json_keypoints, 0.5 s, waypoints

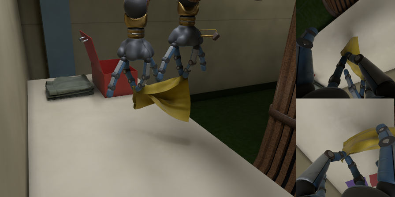R 631 -240 262, 0 0 -100, -36 93 0, 0, tips 0 -10 178, 121 0 175, 0 9 178, -122 0 174. L 434 -231 299, 0 0 -100, -19 98 0, 0, tips 0 12 183, 115 0 177, 0 -7 182, -116 0 177. Base. Camera 965 577 575, -39 -84 -38, -91 42 2
{"right": {"points": [631.6, -240.5, 382.0, 635.1, -249.4, 262.0, 627.9, -230.8, 262.1], "thumb": [0.0, -10.2, 178.2], "index": [121.5, 0.0, 174.5], "middle": [-0.2, 9.4, 178.2], "ring": [-122.1, 0.1, 174.0]}, "left": {"points": [433.6, -230.9, 419.0, 431.8, -220.9, 299.0, 435.7, -240.5, 299.0], "thumb": [0.0, 11.5, 182.7], "index": [115.3, 0.0, 176.9], "middle": [-0.4, -6.5, 181.6], "ring": [-115.7, 0.0, 176.9]}, "base": [0.0, 0.0, 0.000]}

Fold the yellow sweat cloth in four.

{"right": {"points": [634.6, -240.8, 383.9, 643.8, -264.1, 263.9, 625.4, -216.5, 264.0], "thumb": [0.0, -25.6, 179.0], "index": [146.3, 0.0, 157.4], "middle": [-0.2, 24.5, 179.3], "ring": [-146.1, 0.1, 157.3]}, "left": {"thumb": [0.0, -19.1, 163.9], "index": [116.0, 0.0, 176.5], "middle": [-0.2, 28.9, 157.2], "ring": [-115.3, 0.0, 177.0]}, "base": [0.0, -0.1, 0.000]}
